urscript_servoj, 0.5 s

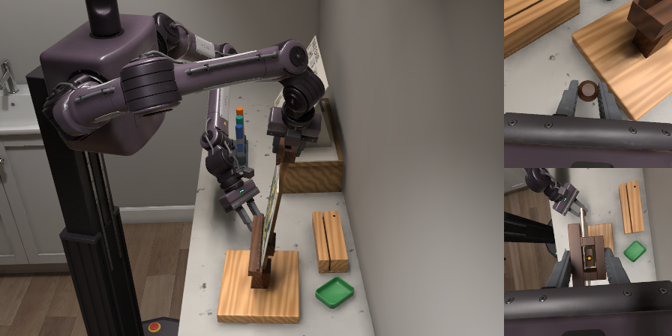R joints 121 26 -115 86 -66 52 57, 495 -51 451, -25 37 -90, 96 20 -19, 42. L joints 33 54 -100 114 18 -42 -122, 369 100 88, 57 -29 -77, -46 -89 0, 26. Torso joints 914. Base. Camera 742 -1183 1161, -24 80 -55, 97 26 -4
servoj([2.1092, 0.4496, -2.0085, 1.4964, -1.1531, 0.9053, 0.9936]) # right
rq_move(157) # right
servoj([0.5725, 0.9501, -1.7473, 1.9939, 0.3148, -0.7283, -2.1240]) # left
rq_move(194) # left
set_torso([0.914])
set_base([0.000, 0.000, 0.0000])

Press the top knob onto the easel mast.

servoj([2.0401, 0.4842, -2.0002, 1.5484, -1.1112, 0.8230, 1.0146]) # right
rq_move(179) # right
rq_move(254) # left
set_base([0.000, 0.000, -0.0004])
